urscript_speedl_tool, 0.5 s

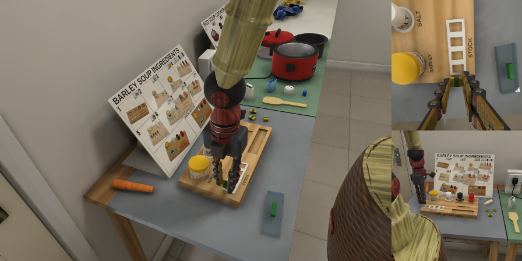R 30 535 452, -1 100 1, 88 1 -47, 23. Camera 618, -6 62 78, 100 9 0

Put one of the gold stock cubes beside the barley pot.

speedl(in_tool([0.029, 0.004, 0.031, -0.02, -0.02, -0.02]), a=5)
rq_move(228)
